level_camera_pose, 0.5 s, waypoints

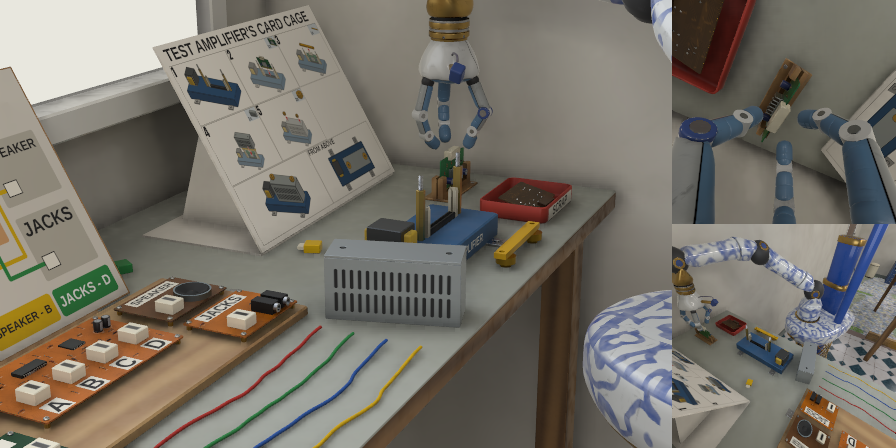R 160 417 1645, 0 100 1, -89 0 47, 38, tips 0 -32 147, 21 12 147, -21 13 147. Camera 503, -1 32 95, 100 2 0
R540604661500600501411500547038t500500500i500500500m500500500

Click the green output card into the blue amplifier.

R540609661500600501412500547038t500500499
